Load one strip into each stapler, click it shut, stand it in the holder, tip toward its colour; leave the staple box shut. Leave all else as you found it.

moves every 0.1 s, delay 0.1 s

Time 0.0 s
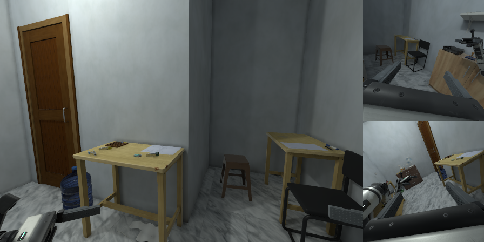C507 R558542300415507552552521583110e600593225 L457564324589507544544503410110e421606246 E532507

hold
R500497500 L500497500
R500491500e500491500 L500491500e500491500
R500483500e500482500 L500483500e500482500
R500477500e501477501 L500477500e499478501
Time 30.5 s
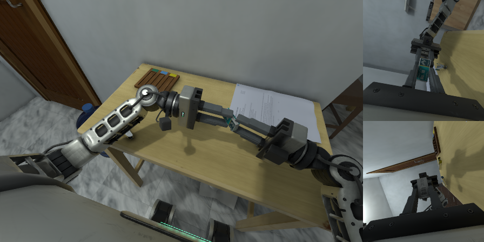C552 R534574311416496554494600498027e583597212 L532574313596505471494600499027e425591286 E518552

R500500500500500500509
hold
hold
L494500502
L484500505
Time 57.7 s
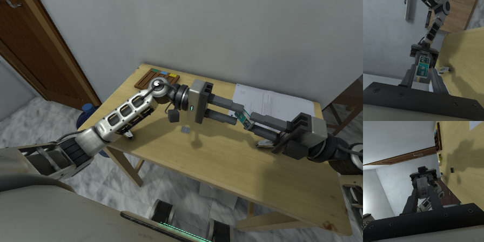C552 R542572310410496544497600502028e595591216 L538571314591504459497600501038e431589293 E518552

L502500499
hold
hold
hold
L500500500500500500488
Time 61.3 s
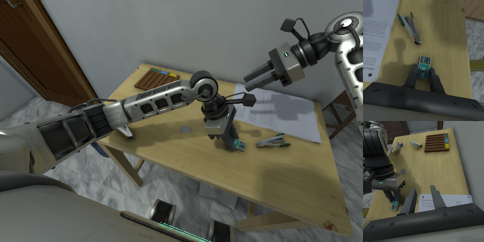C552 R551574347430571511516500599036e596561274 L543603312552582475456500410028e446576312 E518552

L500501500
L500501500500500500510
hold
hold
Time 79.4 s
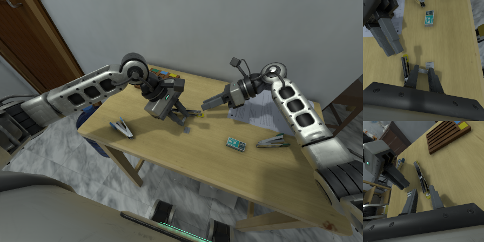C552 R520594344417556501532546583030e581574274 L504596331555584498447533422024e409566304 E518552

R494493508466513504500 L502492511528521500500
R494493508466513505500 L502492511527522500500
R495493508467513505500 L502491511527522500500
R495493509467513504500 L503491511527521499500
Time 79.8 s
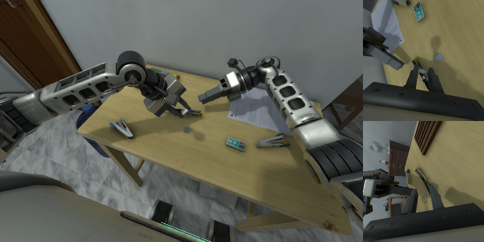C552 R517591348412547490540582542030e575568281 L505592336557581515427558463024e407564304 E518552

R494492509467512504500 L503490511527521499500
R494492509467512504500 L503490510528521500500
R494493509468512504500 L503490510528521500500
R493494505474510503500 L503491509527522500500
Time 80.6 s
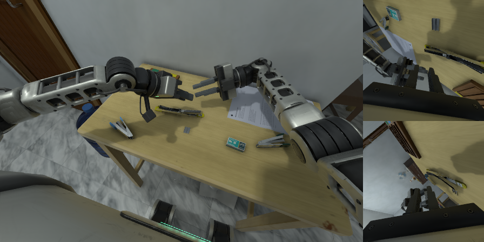C552 R511585352405528487531585458018e567562287 L507585344572561532433551554024e400558302 E518552

Re498506497 L500500500500500499500
hold
R500500499
hold
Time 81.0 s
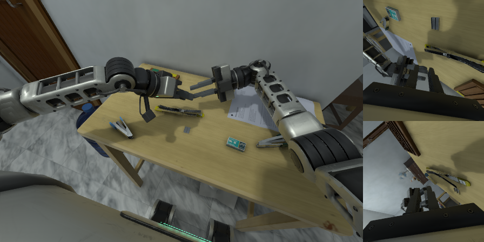C552 R509585350405528488530585458018e567565285 L507584344573561532434551555024e400558301 E518552

hold
hold
R497500496
R494500493
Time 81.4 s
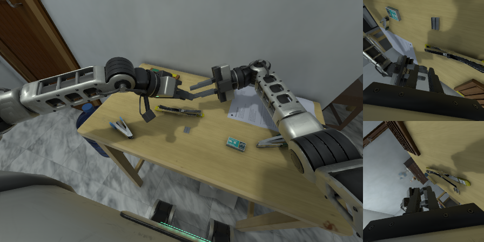C552 R509585349405528488531585458018e567566285 L507584344573561532433551555024e400558301 E518552

R495500495
hold
hold
R500500500500500500491
hold
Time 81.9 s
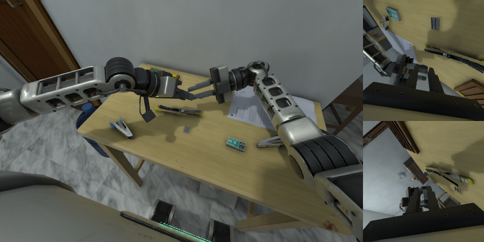C552 R508585348405528488531585458018e568568283 L507584344573561532433551555024e400558301 E518552

hold
R500500500500500500497
hold
R500499500500500501507
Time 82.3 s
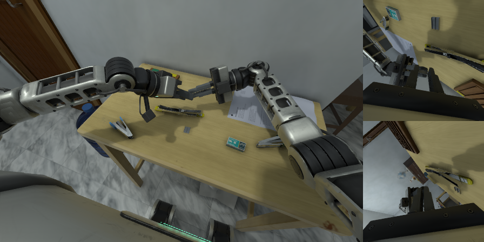C552 R508585348405528488531585458002e568568283 L507584344573561532433551555024e400558301 E518552

hold
R500501500500500500500
hold
R500499500500500500510 L500500500
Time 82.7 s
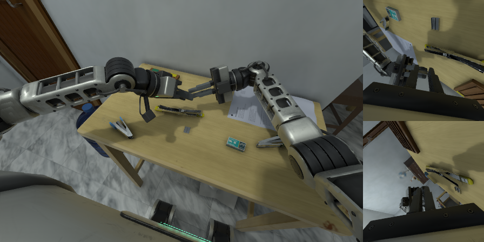C552 R508585348405528488530586458008e568568283 L507584344573561532433551555024e400558301 E518552

R500499500
R500500500501499499500
R500500499504497497500
R499499499506496495500
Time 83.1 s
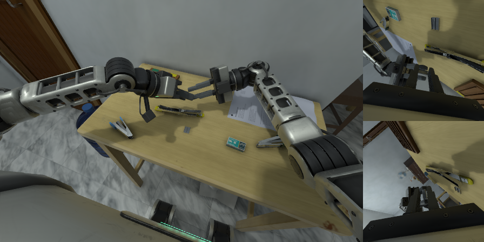C552 R508585348405528487531586459018e568568283 L507584344573561532433551555024e400558301 E518552

R499499499507495494500
R499499499506495495500
hold
hold
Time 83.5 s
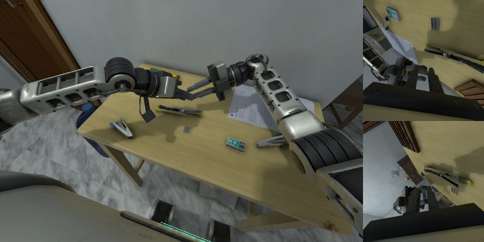C552 R507584347408537484540586469018e568565285 L507584344573561532433551555024e400558301 E518552

R500500500500500500491
hold
hold
hold
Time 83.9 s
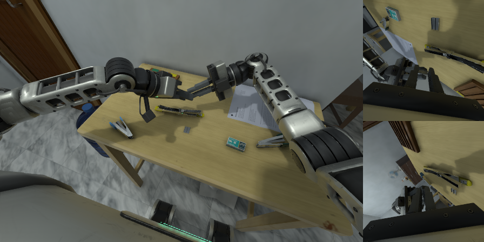C552 R507584347409537484541586470009e568565285 L507584344573561532433551555024e400558301 E518552

hold
hold
L500500500500500500509
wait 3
L498500498
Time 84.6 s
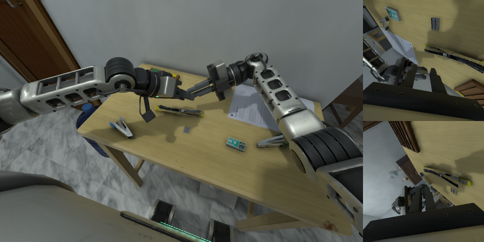C552 R507584347409537484541586470009e568565285 L507584344573561532433551555033e400558301 E518552

L493500492
R500501499504497499500 L489501489497498500500
R501503497515490495500 L487503491491494499500
R501504495523484491500 L487505496483490498500
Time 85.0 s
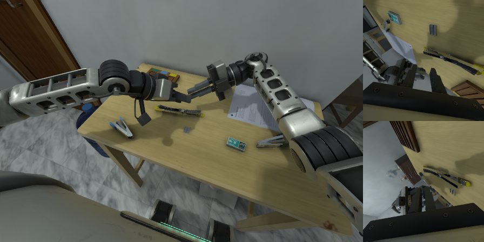C552 R507585347410540482543587476009e568565285 L504585341572562532432553551033e397557299 E518552

R501505495526482490500 L486507501476486497500
R502505496526482490500 L485508505471482496500
R503505496526482490500 L485508506469481496500
R503505496526482490500 L485508506469481497500
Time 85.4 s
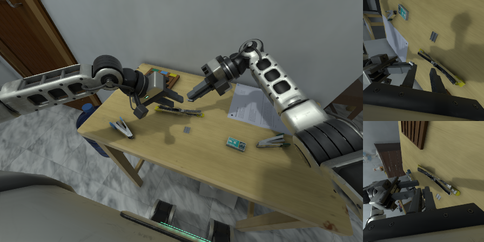C552 R508587345423560479556580524009e568561287 L497588341569569523428569511033e394555297 E518552

R502505497526482490500 L485507505469481497500
R502505498526481490500 L485507505469481496500
R502504498526481490500 L485507505469481496500
R502504498526482490500e509504495 L486507505469482497500
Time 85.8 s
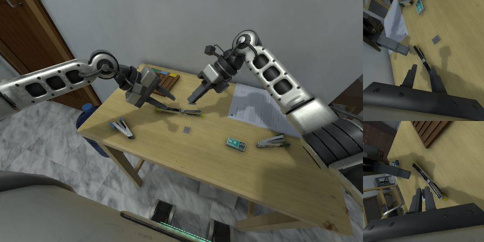C552 R509589344439578488553552567009e572561286 L490591344568572509437565457033e394554297 E518552

R502503499526482491500e510505494 L487506505470482497500
R501503499525482491500 L487506506470481496500
R502503499526482490500 L486506506469481496500
R501502499526482490500 L487506506469481497500
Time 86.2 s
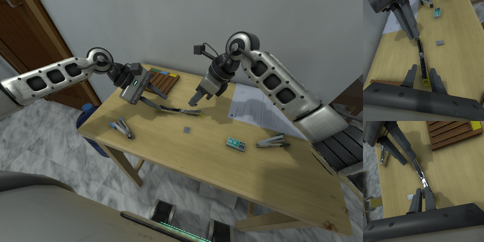C552 R510590343452588506535513593009e576562284 L484594346572569495459537417033e394554297 E518552

R501502500525483491500 L487506506469481497500
R501503500522484492500 L489505505474484497500
R501506500517488493500 L494502502487492498500
R500509500510493496500 L499500500497498500500
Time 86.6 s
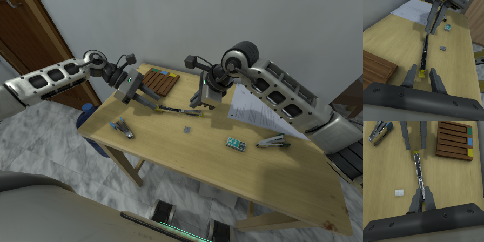C552 R510592343460588527509474596009e583563281 L479596348578562487483500401033e395556297 E518552

R500511500504497499500 L500500500
R500511499501499500500
R500506500
hold
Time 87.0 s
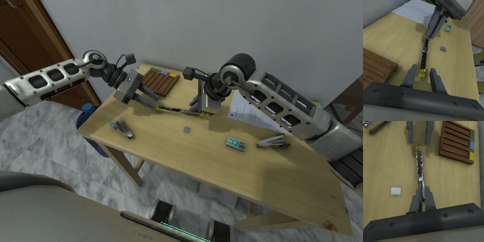C552 R510596343461587531504468595009e584565279 L479596348578562487484500401033e395556297 E518552

R500500500
hold
R500501500 L501501500
R500505500 L503504500
R499507500500499499500 L504508499
R499506500 L504509499
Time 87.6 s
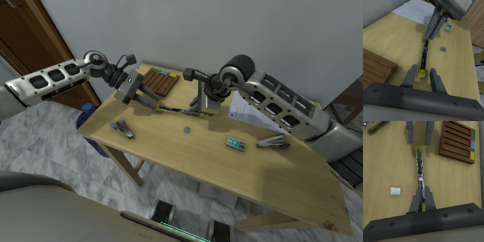C552 R510597343461587531504468595009e584566279 L480597348578562487483500401033e395556297 E518552

R500504500500500500500 L503508500
R500502499498501501500 L501508500
R500501499494502501500 L500508500
R500501500490504502500 L500508500
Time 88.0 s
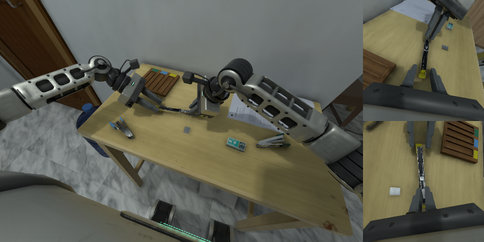C552 R510599343461587530504469595009e584566279 L481600348578562487483500401033e396558297 E518552

R500501500487505503500 L501506500
R500501500485505503500e488499506 L500503500
R500501500486505505500
R501501500490504507500
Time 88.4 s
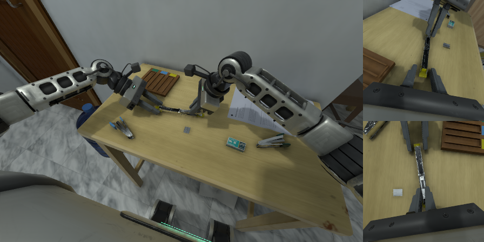C552 R510599343459590516512488599009e580565281 L481603348578562487483500401033e397559297 E518552

R501501500494503508500 L500500500
R501501500498501509500
R501501500500500509500
hold
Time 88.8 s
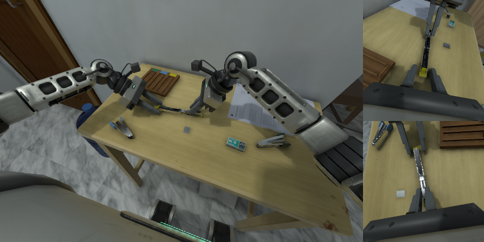C552 R510599343449585509516500599009e580567280 L481603348578562487483500401033e397559297 E518552

R501501500500500501507
hold
hold
hold
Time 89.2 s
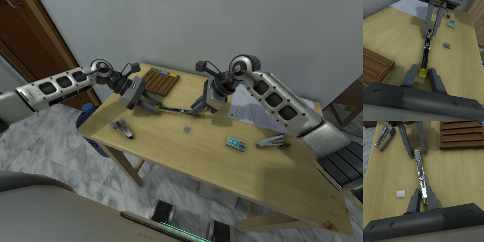C552 R511599343445583509516500599016e580568279 L481603348578562487483500401033e397559297 E518552

hold
hold
R504497500501500503517
R508495499502500508500
R513499497503500519500
